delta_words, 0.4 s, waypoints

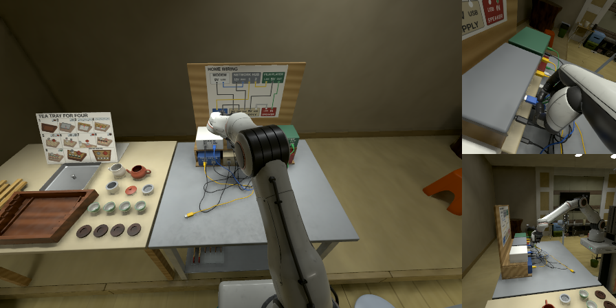R 67 667 763, -5 95 31, 100 5 0, 0, tips 22 56 154, 26 77 156, 9 64 89, -15 60 80, -31 59 72. Base. Head -2 42. Camera 794, 0 67 74, 100 0 0

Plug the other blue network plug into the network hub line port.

R left 2 up 2 away 1 ccw 1 tipright 1 open 1t503493500i499508500m500497513r500497512l502496510 B500500500
